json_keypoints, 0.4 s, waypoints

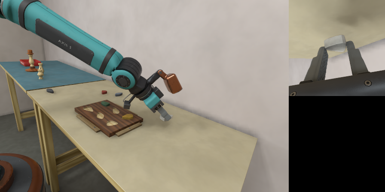R 589 -575 65, 57 -43 -70, 60 80 0, 34. Camera 105 -822 327, 76 56 -34, 62 -78 9
{"arm": {"points": [521.4, -522.8, 149.3, 573.2, -595.9, 65.1, 605.7, -553.1, 65.1]}}

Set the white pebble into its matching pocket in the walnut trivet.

{"arm": {"points": [497.2, -374.7, 149.0, 514.1, -462.3, 64.8, 559.1, -438.8, 64.7]}}
